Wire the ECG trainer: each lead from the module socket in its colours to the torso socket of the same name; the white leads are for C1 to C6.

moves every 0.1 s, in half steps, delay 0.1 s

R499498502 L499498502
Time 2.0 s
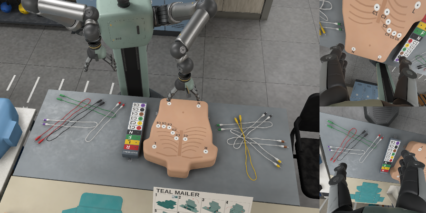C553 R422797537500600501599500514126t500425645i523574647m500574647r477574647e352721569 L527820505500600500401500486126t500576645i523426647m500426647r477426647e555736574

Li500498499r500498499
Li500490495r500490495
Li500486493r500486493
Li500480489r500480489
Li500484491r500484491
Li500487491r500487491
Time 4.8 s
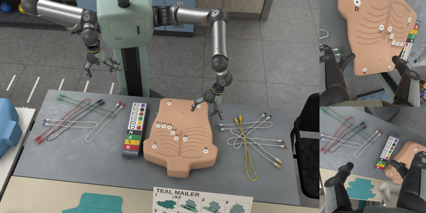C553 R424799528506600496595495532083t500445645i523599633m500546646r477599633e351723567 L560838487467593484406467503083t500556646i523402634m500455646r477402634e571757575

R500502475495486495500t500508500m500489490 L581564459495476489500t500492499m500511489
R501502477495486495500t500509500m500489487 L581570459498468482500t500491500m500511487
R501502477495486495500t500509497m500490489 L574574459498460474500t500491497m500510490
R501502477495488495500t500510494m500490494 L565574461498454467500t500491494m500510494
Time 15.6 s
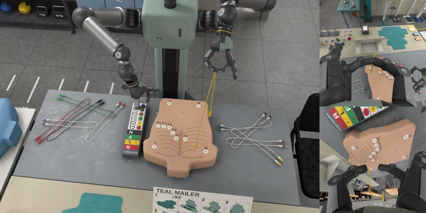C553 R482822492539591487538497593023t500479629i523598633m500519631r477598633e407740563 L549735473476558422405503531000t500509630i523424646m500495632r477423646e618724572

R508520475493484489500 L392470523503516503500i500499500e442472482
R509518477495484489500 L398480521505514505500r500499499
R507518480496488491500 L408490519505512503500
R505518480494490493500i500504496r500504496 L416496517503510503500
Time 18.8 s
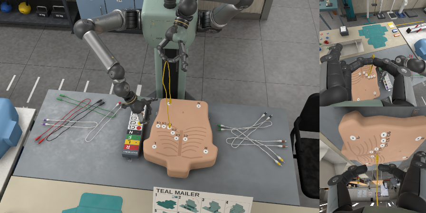C553 R486831482554584490519500598023t500479629i523597634m500519631r477603629e408750556 L506730481463560429410498545000t500509630i523422645m500495632r477423645e593716565

hold
Ri500504497
hold
hold
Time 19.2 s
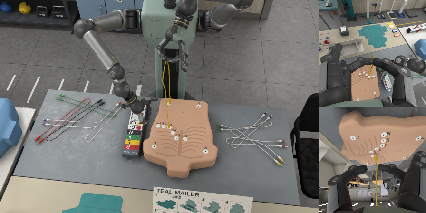C553 R486831482554584490519500598023t500479629i523598633m500519631r477603629e408750556 L506730481463560429410498545000t500509630i523422645m500495632r477423645e593716565

Ri500504496
Ri500504497
hold
hold
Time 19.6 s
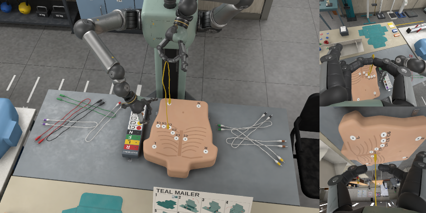C553 R486831482554584490519500598023t500479629i523601631m500519631r477603629e408750556 L506730481463560429410498545000t500509630i523422645m500495632r477423645e593716565

hold
hold
hold
hold
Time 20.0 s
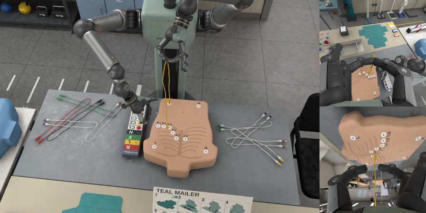C553 R486831482554584490519500598023t500479629i523603629m500519631r477603629e408750556 L506730481463560429410498545000t500509630i523422645m500495632r477423645e593716565

hold
hold
hold
hold
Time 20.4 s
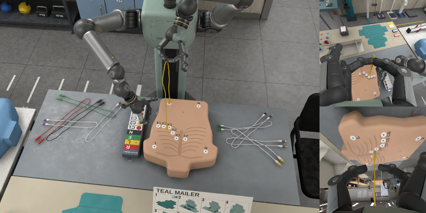C553 R486831482554584490519500598023t500479629i523603629m500519631r477603629e408750556 L506730481463560429410498545000t500509630i523422645m500495632r477423645e593716565

hold
hold
hold
hold
hold
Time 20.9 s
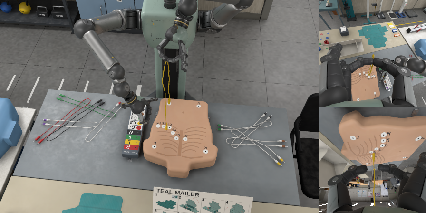C553 R486831482554584490519500598023t500479629i523603629m500519631r477603629e408750556 L506730481463560429410498545000t500509630i523422645m500495632r477423645e593716565

hold
hold
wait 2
R513514501
R527528500
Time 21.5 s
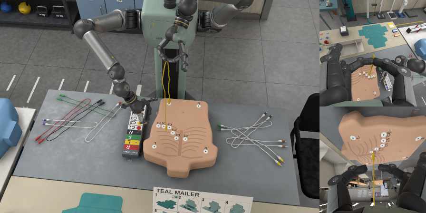C553 R488833482554584490518500598023t500479629i523603629m500519631r477603629e408750555 L506730481463560429410498545000t500509630i523422645m500495632r477423645e593716565

R536534497
R542528496
R544522495e531510476
R540514494498502500500
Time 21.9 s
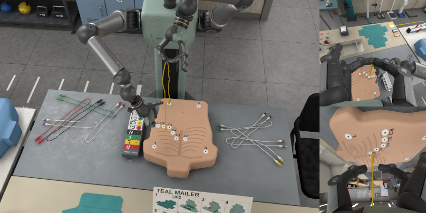C553 R495839480554584490519500598023t500479629i523603629m500519631r477603629e414754550 L506730481463560429410498545000t500509630i523422645m500495632r477423645e593715565

R528508497
R516502500
hold
R502498501
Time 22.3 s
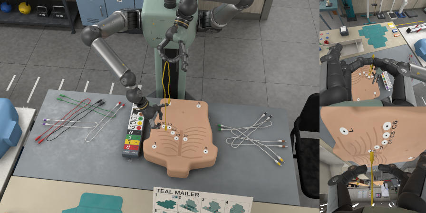C553 R500840480553584489519500598023t500479629i523603629m500519631r477603629e417754548 L506730481463560429411498545000t500509630i523422645m500495632r477423645e593715565

L500498502
hold
R500500502
R510512500
R520524497500498500500
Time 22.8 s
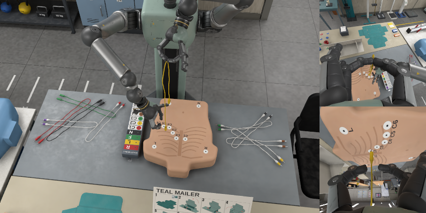C553 R501841479553584489519500598023t500479629i523603629m500519631r477603629e417755547 L506730481463560429410498545000t500509630i523422645m500495632r477423645e593715565

R528524495
R530518495
R524510496
R515504501t500502500m500498500
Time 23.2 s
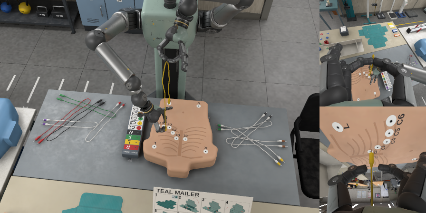C553 R506846478553584490518500598023t500479629i523603629m500519631r477603629e422758544 L506731481463560429410498545000t500509630i523422645m500495632r477423645e593715565

R507500502t500505500m500495500
hold
Rt500504500m500495500
Rt500503500m500495500
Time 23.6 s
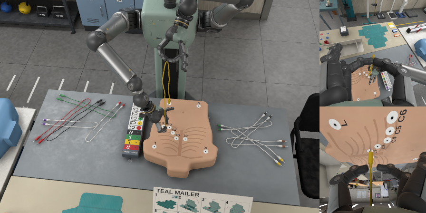C553 R507846478553584490518500598014t500483629i523603629m500515631r477603629e423758544 L506730481463560429411498545000t500509630i523422645m500495632r477423645e593715565

Rt500503500m500495500
Rt500503500m500495500
Rt500504500m500495500
Rt500504500m500495500
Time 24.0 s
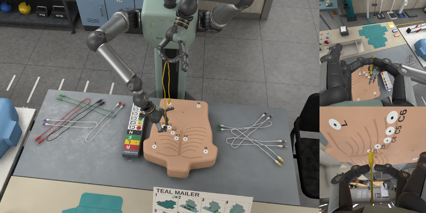C553 R507846478553584490518500598005t500486629i523603629m500509631r477603629e423758544 L506730481463560429410498545000t500509630i523422645m500495632r477423645e593715565

Rt500504500m500495500
Rt500504500m500496500
Rt500502498i500499501m500495497r500499501
Rt500507495i500495504m500489492r500495504
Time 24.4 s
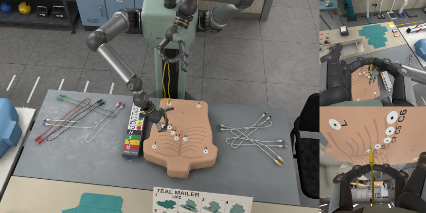C553 R507846478553584490518500598001t500488630i523602629m500507631r477602629e423758544 L506730481463560429410498545000t500509630i523422645m500495632r477423645e593715565

Rt500511492i500494505m500482487r500494505
Rt500512492i500494505m500481487r500494505
Ri500494505r500494505
Ri500494505r500494505
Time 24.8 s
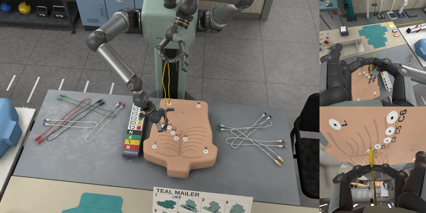C553 R507846478553584490518500598000t500489628i523596634m500506630r477596634e423758544 L506730481463560429410498545000t500509630i523422645m500495632r477423645e593715565

Rt500508496i500493505m500487492r500493505
Rt500505497i500493504m500491495r500493504
Ri500495504r500495504
Rt500503498i500501499m500495497r500501499
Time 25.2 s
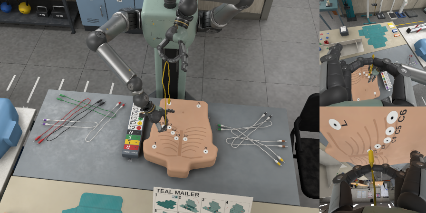C553 R507846478553584490518500598000t500488629i523588640m500506630r477588640e423758544 L506730481463560429410498545000t500509630i523422645m500495632r477423645e593715565

Rt500499499i500509493m500503499r500509493
Rt500496500i500510492m500508500r500510492
Rt500495500i500512491m500509500r500512491
Rm500508501
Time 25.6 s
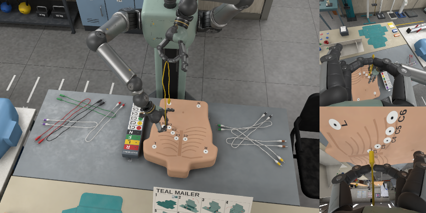C553 R507846478553584490518500598008t500486628i523598633m500512630r477598633e423758544 L506730481463560429410498545000t500509630i523422645m500495632r477423645e593715565

Ri500505496m500503500
Rt500499500r500501499
R497496503t500499500m500501500
R481490505t500496500m500504500
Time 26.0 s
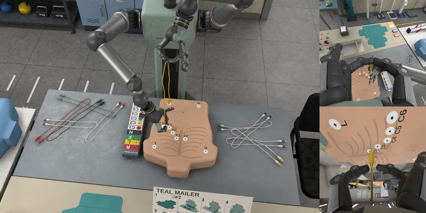C553 R506846478553584490518500598014t500483628i523601630m500515630r477601631e422758544 L506730481463560429410498545000t500509630i523422645m500495632r477423645e593715565

R465482509r500502498
R462470512i500502498
R466462511
R481472507
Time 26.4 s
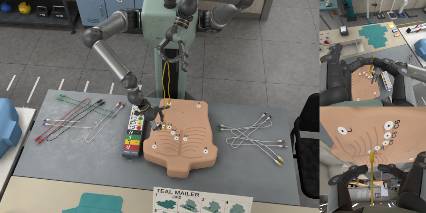C553 R499840479554584490518500598021t500480628i523601631m500519630r477601631e416755548 L506730481463560429411498545000t500509630i523422645m500495632r477423645e593715565

R495488503
Rt500499501
hold
hold
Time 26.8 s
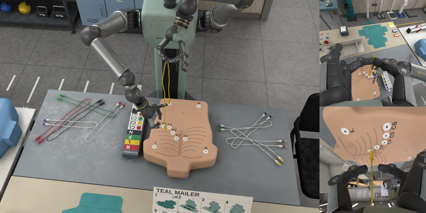C553 R499839480553584490518500598022t500479629i523601631m500519631r477601631e416754548 L506730481463560429410498545000t500509630i523422645m500495632r477423645e593715565

hold
R510514498
R519530495e522516482
R527532493e528516481
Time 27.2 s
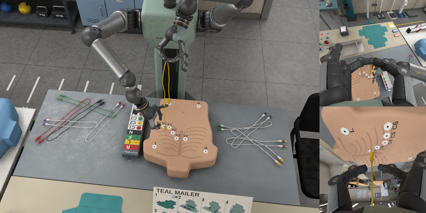C553 R501842479554584490518500598022t500479629i523601631m500519631r477601631e418756547 L506730481463560429410498545000t500509630i523422645m500495632r477423645e593715565

R530524495
R524514498
R515506501t500502500i500502498m500498500r500502498
Rt500506500m500495500
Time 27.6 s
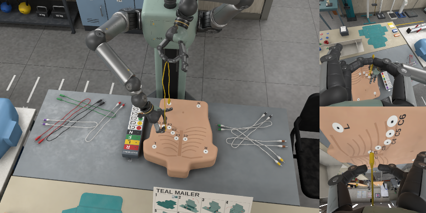C553 R506846478553584490518500598022t500479629i523601631m500519631r477601631e422758544 L506730481463560429410498545000t500509630i523422645m500495632r477423645e593715565

R500498502
Rm500495500r500502498
Rt500503500m500495500
Rt500503500m500495500
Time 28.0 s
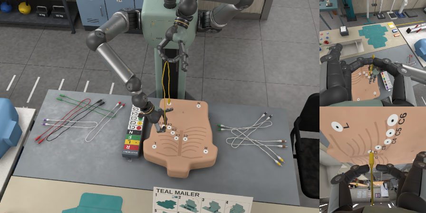C553 R506846478553584490518500598010t500485629i523600631m500512631r477600631e422758544 L506730481463560429410498545000t500509630i523422645m500495632r477423645e593715565

Rt500503500m500495500
Rt500504499m500495500
Rt500504499m500495500
Rt500504499m500495500
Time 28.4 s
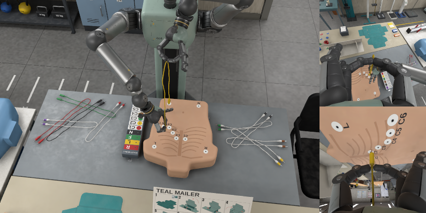C553 R506846478553584490518500598002t500488629i523600631m500508631r477600631e422758544 L506730481463560429410498545000t500509630i523422645m500495632r477423645e593715565

Rt500501499i500502498m500497498
Rt500507496i500499500m500489493r500500499
Rt500511492i500497503m500482487r500497503
Rt500513492i500494505m500480486r500494505
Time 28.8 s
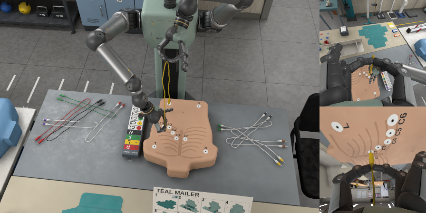C553 R506846478553584490518500598001t500488629i523597634m500507631r477597634e422758544 L506730481463560429410498545000t500509630i523422645m500495632r477423645e593715565

Ri500494504r500494505
Ri500494504r500494504
Rt500513491i500495503r500495504
Ri500493504r500496503
Ri500493504m500479485r500495503
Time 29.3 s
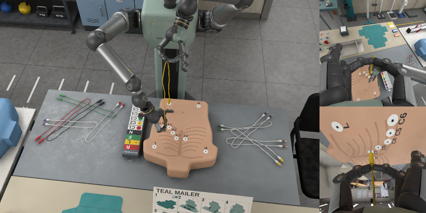C553 R506846478553584490518500598001t500488629i523590639m500507631r477591639e422758544 L506730481463560429410498545000t500509630i523422645m500495632r477423645e593715565

R498498499500502500500i500493504r500497502
R484500485502508500500i500493503r500499500 L501502504
R469502468502516500500i500495503r500498501 L501508504
R455506451501524498500t500514491i500495502 L499516502
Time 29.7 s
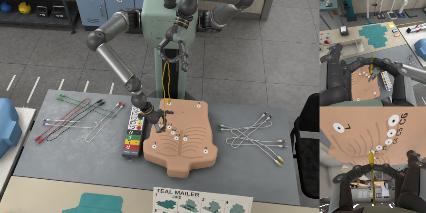C553 R503846475553584488523499597001t500488630i523582643m500507631r477587641e421759544 L506731481463560429410498545000t500509630i523422645m500495632r477423645e593716565

R446510441501530498500r500496502 L499526502
R449518443501534498500 L500538502
R457522453500536500500 L501546504
R472522472500532500500r500497501 L503540503
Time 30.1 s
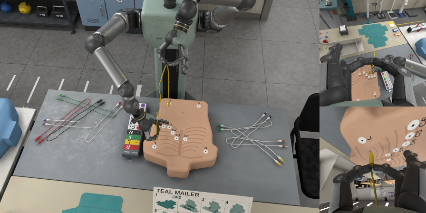C553 R493850462550583478545497589001t500489630i523578645m500507632r477583643e419765543 L506738481463560429410498545000t500509630i523422645m500495632r477423645e597719562

R489516488500522498500 L501526504
R498510499500512500500r500497501 L499514504
Rr500496502 Le498500500
hold
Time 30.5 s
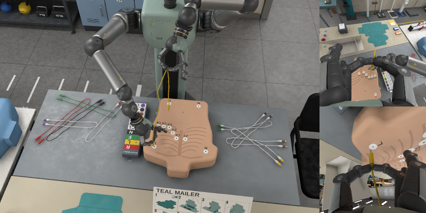C553 R490853459547583471557497582001t500489630i523578645m500507632r477580644e418767543 L506744481463560429411498545000t500509630i523422645m500495632r477423645e598720562

hold
hold
hold
hold
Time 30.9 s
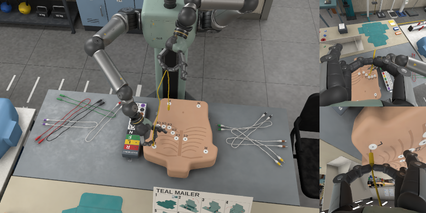C553 R490853459547583471557497582001t500489630i523578645m500507632r477577646e418767543 L506744481463560429411498545000t500509630i523422645m500495632r477423645e598719562

R501498504 L501500504
R504500507 L501504504
R506502509 L501508504
R506504509 L500510502
R503504505 L500510502
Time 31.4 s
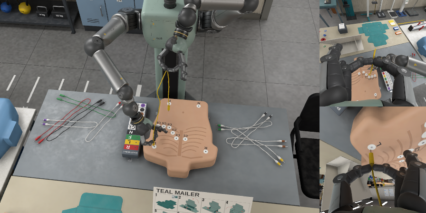C553 R491854460547583471557497582001t500489630i523578645m500507632r477577646e418767543 L506745481463560429411498545000t500509630i523422645m500495632r477423645e598720561

R501504504 L500510502
R501504504 L501510504
R501506504e507502496 L501508504
R499508502e507502496 L501504504
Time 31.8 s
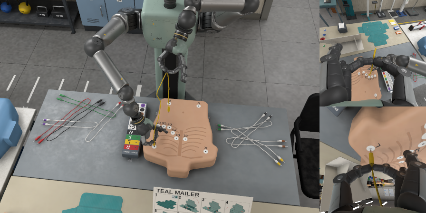C553 R491855460547583471557497582001t500489630i523578645m500507632r477577646e418767543 L506748481463560429410498544000t500509630i523422645m500495632r477423645e599721561

R499508502
R500506502
hold
hold
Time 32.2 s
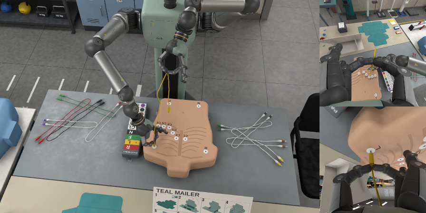C553 R491857460547583471557497582001t500489630i523578645m500507632r477577646e419768543 L506748481463560429410498545000t500509630i523422645m500495632r477423645e599721561

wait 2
Rt500516489i500501500m500475481r500501499
R500504502t500523481m500467468r500502499
R500508502t500524480m500465465
R499512502t500524479i500499500m500465464r500501500
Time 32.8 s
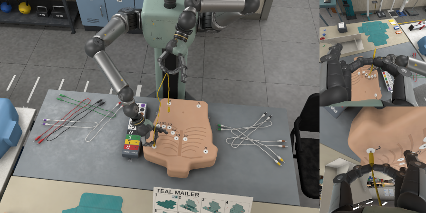C553 R491857460547583471557497582001t500489630i523579645m500507632r477578645e419768542 L506748481463560429410498545000t500509630i523422645m500495632r477423645e599721561

R499512502t500525479r500499500
R499512502
R499516502
R499518502
